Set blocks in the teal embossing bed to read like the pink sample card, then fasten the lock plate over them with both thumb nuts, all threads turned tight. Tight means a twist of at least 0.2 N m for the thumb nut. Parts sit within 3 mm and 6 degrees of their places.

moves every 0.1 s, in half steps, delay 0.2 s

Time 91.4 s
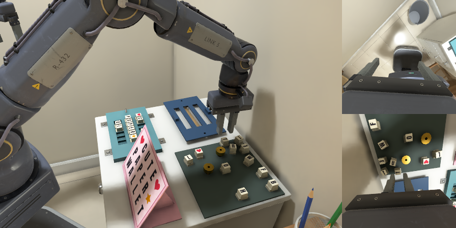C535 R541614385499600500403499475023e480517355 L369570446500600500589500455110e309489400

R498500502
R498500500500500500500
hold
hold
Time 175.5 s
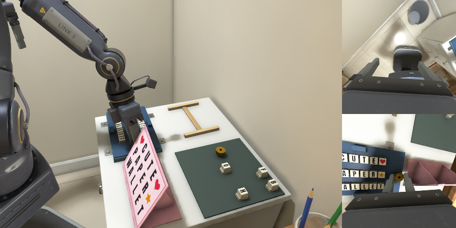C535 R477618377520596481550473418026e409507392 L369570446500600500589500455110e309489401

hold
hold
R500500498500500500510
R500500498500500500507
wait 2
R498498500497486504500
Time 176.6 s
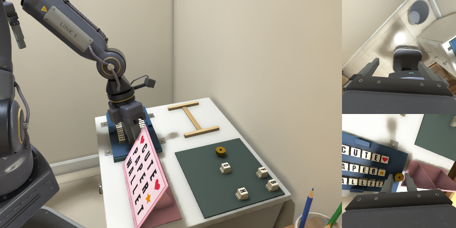C535 R477618377520596481566473430033e411506391 L369570446500600500589500455110e309489401

R500498498477386522500
R500498498477384522500
R500498500475384522500
R500500500475384524500e545478458
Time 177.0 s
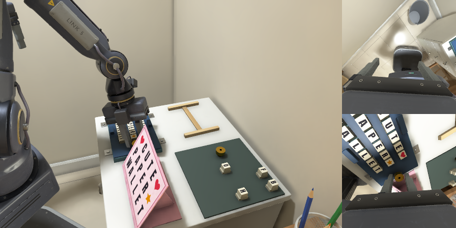C535 R477618377520596481598480503033e418500383 L369570446500600500589500455110e309489401

R498500500475388524500
R500498498477386524500
R500498498477384522500
R500498498477384522500
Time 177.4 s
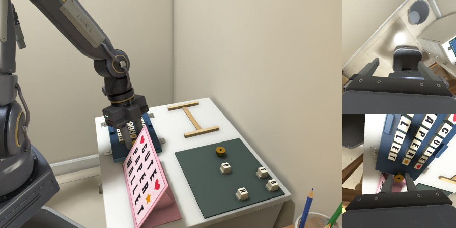C535 R477618377520596481571499571033e427495375 L369570446500600500589500455110e309489401

R498500498475384522500
R498500498475384524500
R498498498475386524500
R500498500475386522500
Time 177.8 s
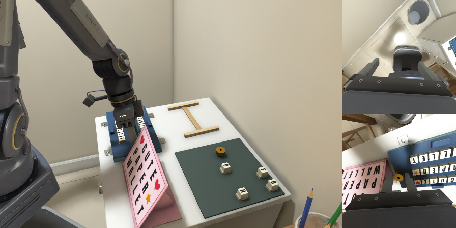C535 R477618377520596482480522595033e435493366 L369570446500600500589500455110e309489401

R500500500475386522500
R498500500475386522500
R498498498477384524500
R498498498477386524500
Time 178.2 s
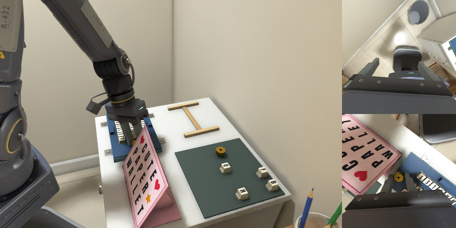C535 R477618377520596481414527543033e443493359 L369570446500600500589500455110e309489401

R500498498475386522500
R500500500475382522500
R498500500475384524500
R498498498475388522500
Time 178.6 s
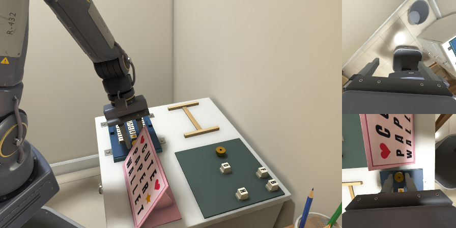C535 R477618377520596481410511458033e448493354 L369570446500600500589500455110e309489401

R500498500477386522500
R498500500477382524500
R498500498475386522500
R498498498475382522500
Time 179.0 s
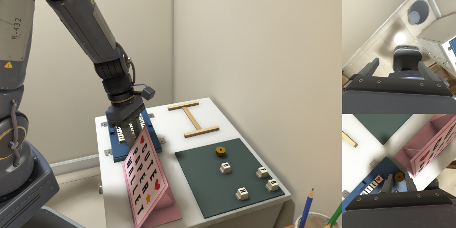C535 R477618377520596481462490408033e452494351 L369570446500600500589500455110e309489401

R500498500475384524500
R500498498477390522500
R498500500482408519500
R498498500487432514488
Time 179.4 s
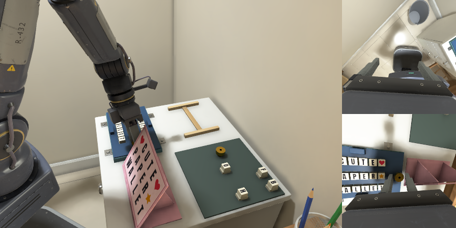C535 R477618377520596481545473415033e455495348 L369570446500600500589500455110e309489401

R500498500493468507500
R500498498498492502500
hold
hold
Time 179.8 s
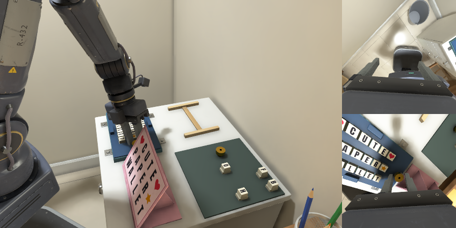C535 R477618377520596481582473450032e456496347 L369570446500600500589500455110e309489401

hold
R498500498503514496492
R498500498508540491500
R498500498515570485500
R498500498520596479500
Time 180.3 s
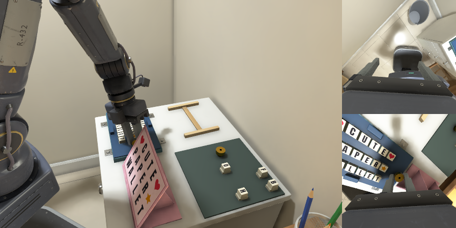C535 R477618377520596481580473447028e456496347 L369570446500600500589500455110e309489401

R498500498523608478500
R498500498525616478500e484496517
R498502498525616478500
R498502500525618478500
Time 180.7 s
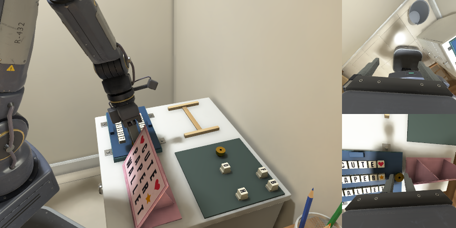C535 R477618377521596481528476407027e454495348 L369570446500600500589500455110e309489401

R498502500525618478504
R500502500525616478500
R500502500525616476504
R500500500525618476500
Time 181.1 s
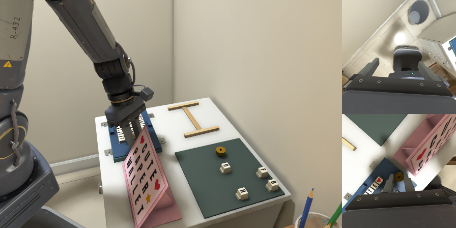C535 R477618377520596481446495416025e451494351 L369570446500600500589500455110e309489401

R500498500525616476500
R500498500525618474500
R500500500523602478500
R500500500515572485500e478498520
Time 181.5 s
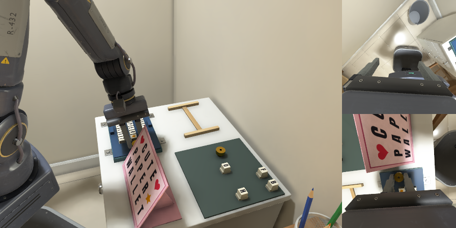C535 R477618377519596481402517486026e448493354 L369570446500600500589500455110e309489401

R500500500510550490500
R500500500508540489500
R500500500508536489500
R500500500508536491500
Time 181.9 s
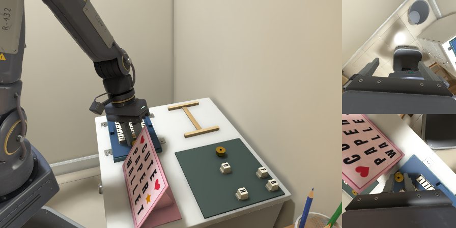C535 R477618377519596481414526544026e444493358 L369570446500600500589500455110e309489401

R500500500512552488500
R500500500518582483500
R500500500523604478500
R500502498523612476500
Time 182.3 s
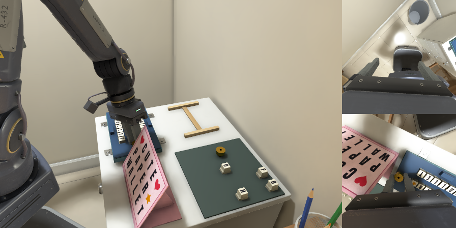C535 R477618377520596481434527570026e441493360 L369570446500600500589500455110e309489401

R500502498525616476500
R500502498525616476500
R500502498525618476500
R500502498525616476500
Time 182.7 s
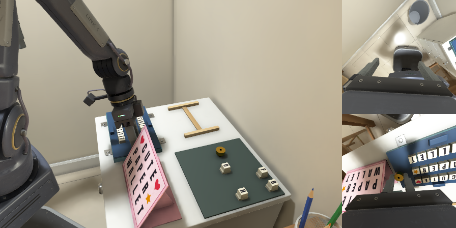C535 R477618377520596481498520598026e434493367 L369570446500600500589500455110e309489401

R500500498525616476500
R500500498525618476500
R498500498525616476500
R498500498523616474500
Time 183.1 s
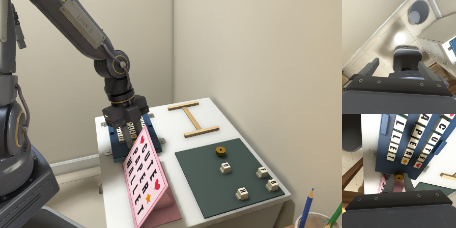C535 R477618377520596481581495558025e426496376 L369570446500600500589500455110e309489401

R498500498521602478500
R498500498513570484500
R498502498511550488500e484512519
R498502498508540489500
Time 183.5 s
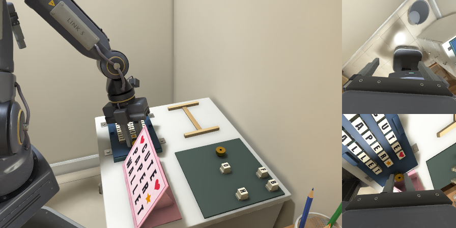C535 R477618377520596481595477479026e418500384 L369570446500600500589500455110e309489401

R500502498508538491500
R498502498507538493500
R498502498508544491500
R498502498511556488500
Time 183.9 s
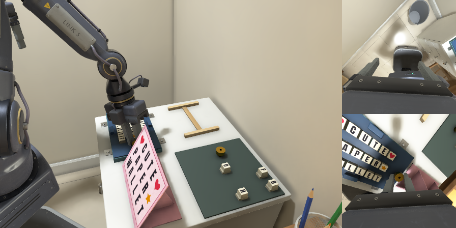C535 R477618377520596481581473447026e414503387 L369570446500600500589500455110e309489401

R498502498511554488500
R498502498505530493500e484520519
hold
R498502498500500500500
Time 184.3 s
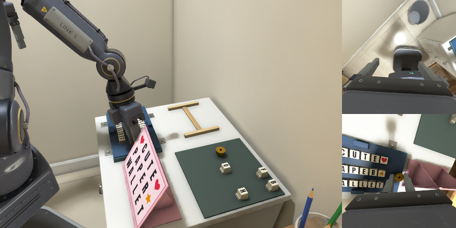C535 R477618377520596481557473423026e410507392 L369570446500600500589500455110e309489401

hold
R500500498
hold
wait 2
R500500498500500500500
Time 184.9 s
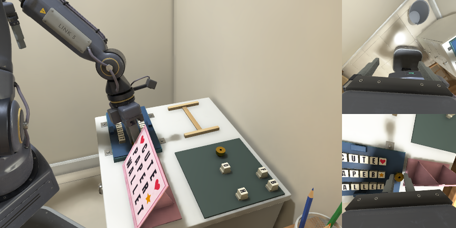C535 R477618377520596481550473418026e409508393 L369570446500600500589500455110e309489401

hold
hold
hold
R500500498500500500510
R500500498500500500507
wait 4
R498498500500494500500
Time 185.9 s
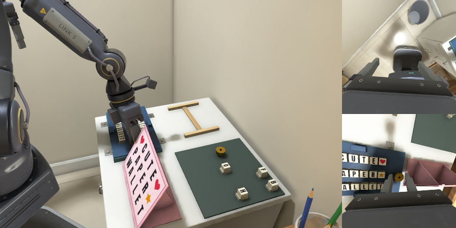C535 R477618377520596481550473418036e409508393 L369570446500600500589500455110e309489401

R498500500495470505500
R498502498488442512500
R501502496480414519500
R500500498478396520500
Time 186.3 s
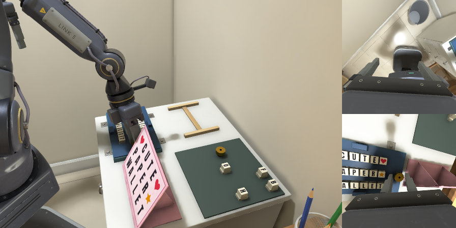C535 R477618377521596482557473423033e410506392 L369570446500600500589500455110e309489401

R500498500477386522500
R498498500477386524500
R500498498475386524500
R500498498475384522500e543478457
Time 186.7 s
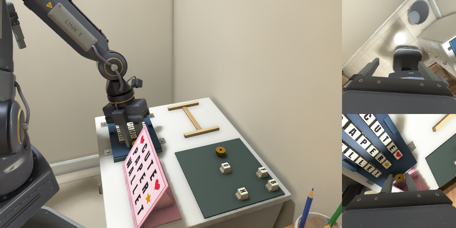C535 R477619377521596481596477485033e417500385 L369570446500600500589500455110e309489401

R500498500477384522500
R498500498477384524500
R498500498475386522500
R500498498475386522500
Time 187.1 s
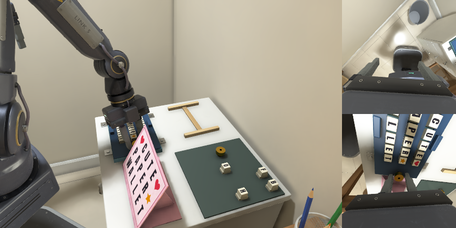C535 R477618377521596482575497566033e426495375 L369570446500600500589500455110e309489401

R500498500475384524500
R500500498475384524500
R498500498475386522500
R498498500475384522500
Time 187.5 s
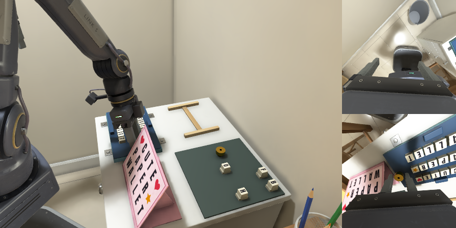C535 R477618377520596481499519598033e434493368 L369570446500600500589500455110e309489401

R498498500477386524500
R500498498475386524500
R500500498475384522500
R500500500475384522500
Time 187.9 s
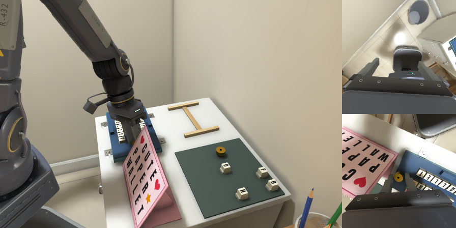C535 R477618377520596481424527559033e442493360 L369570446500600500589500455110e309489401

R498498498475386524500
R498498500477386524500
R498498498477386522500
R500500498475382522500
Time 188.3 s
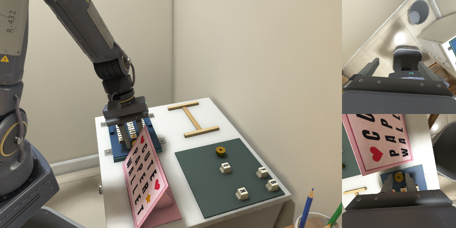C535 R477618377520596481404515477033e448493355 L369570446500600500589500455110e309489401

R500500500475384522500
R500498500475384524500
R498498500475384524500
R498498498475384522500
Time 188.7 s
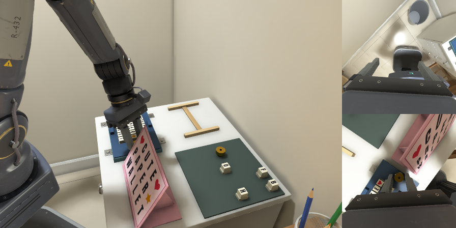C535 R477619377520596481454492412033e452494352 L369570446500600500589500455110e309489401

R498500498475382524500
R498500498477388522500
R500500500480404519500
R500498500485422515488
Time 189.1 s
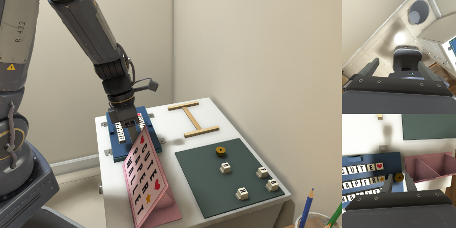C535 R477618377520596481538474411033e455495349 L369570446500600500589500455110e309489401

R498498500490454510500
hold
hold
hold
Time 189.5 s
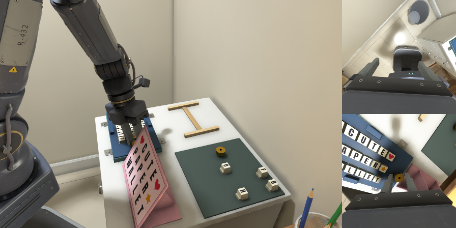C535 R477618377520596481582473449033e456496347 L369570446500600500589500455110e309489401

hold
R500500498502506498500
R500500498507530493492
R500500498512558488500
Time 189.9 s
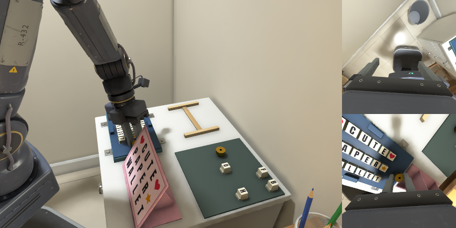C535 R477618377520596481582473450028e456496347 L369570446500600500589500455110e309489401

R500500498518586483500
R498500498520604479500
R498500498523614476500
R498500500525616476500e482494519
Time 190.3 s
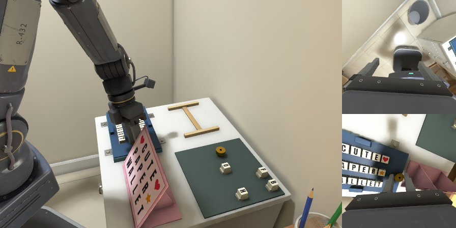C535 R477618377520596481555473421028e455495348 L369570446500600500589500455110e309489401

R500502500525616476500
R500502500525614478504
R500502500525614478500
R500502500525616476504
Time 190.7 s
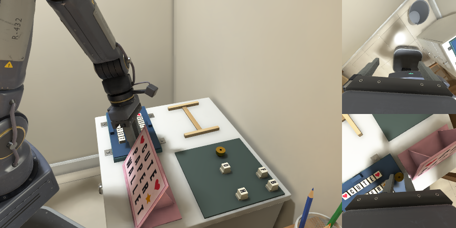C535 R477618377520596481472487405026e452494351 L369570446500600500589500455110e310489401

R500500500525616476500
R500500500525618476500
R500498500525616476500
R500498500523610476500
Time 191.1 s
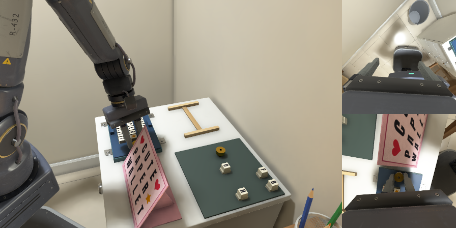C535 R477619377520596481410510457026e449494354 L369570446500600500589500455110e310489401

R500500500518586479500
R500500500513556486500
R500500500510540490500
R500500500508538491500
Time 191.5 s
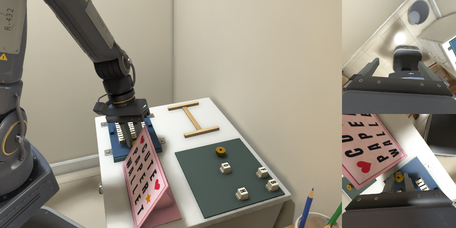C535 R477619377519596481407524528026e445493358 L369570446500600500589500455110e309489401

R500500500508538491500
R500500500510544490500
R500500500515570485500e473500523
R500500498520596479500
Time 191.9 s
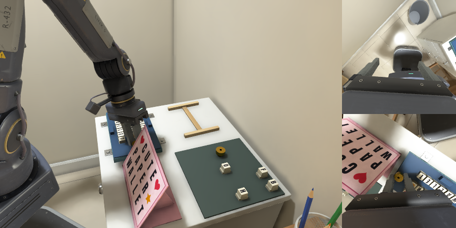C535 R477618377520596481424527560026e443493360 L369570446500600500589500455110e310489401

R500500498525612476500
R500502498525614476500
R500502498523614478500
R498502498525618476500
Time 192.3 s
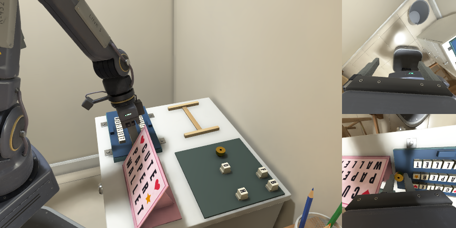C535 R477618377520596482480522595026e437493365 L369570446500600500589500455110e309489401

R498502500525616476500
R498502500525614476500
R500500498525616476500
R500498498523610478500
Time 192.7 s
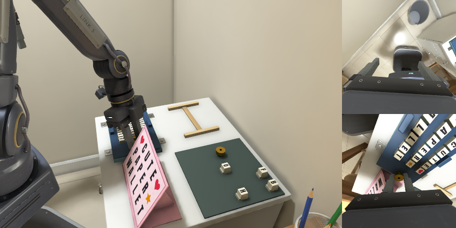C535 R477619377520596481561502579025e429495373 L369570446500600500589500455110e309489401

R498498498518584483500
R498500498511556486500
R498500498508540489500
R498500498508538491500
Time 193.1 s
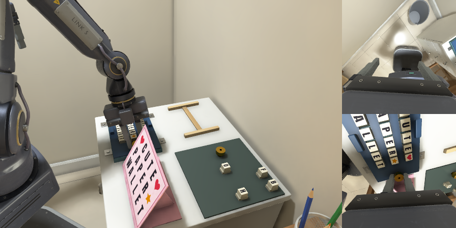C535 R477619377519596481598483514026e422498381 L369570446500600500589500455110e309489401

R498500498508536491500
R498500498508544489500
R498500498513570484500
R498502498520594481500e469528535
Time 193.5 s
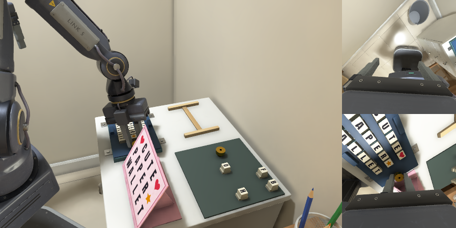C535 R477619377520596481596477484026e418500384 L369570446500600500589500455110e309489401

R498502498520596479500
R498502498515576485500
R500502498508546491500
R500502498503516496500
